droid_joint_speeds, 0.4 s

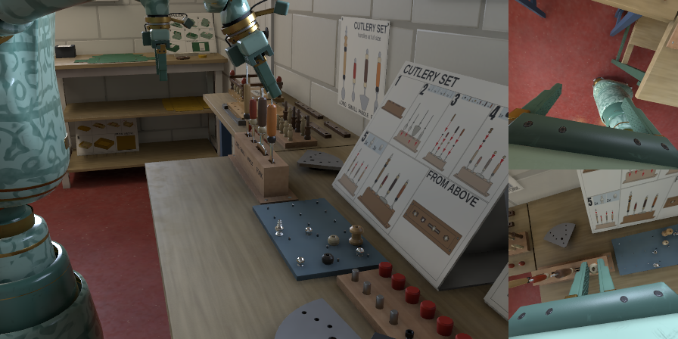R joints 115 39 -107 106 98 -83 -85, 570 -170 219, 46 0 -89, 0 -100 0, 17. L joints 134 69 -128 127 -111 96 -156, 387 317 190, 0 0 -100, 0 -100 0, 110. Torso joints 303. Base. Camera 295 -1134 402, 22 92 -33, 97 -24 -1

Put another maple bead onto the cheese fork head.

[-0.04, 0.00, -0.01, 0.01, -0.06, 0.02, 0.02, 1.00, 0.00, 0.00, 0.00, 0.00, 0.00, 0.00, 0.00, 0.00, 0.000, 0.000, 0.000, 0.000]
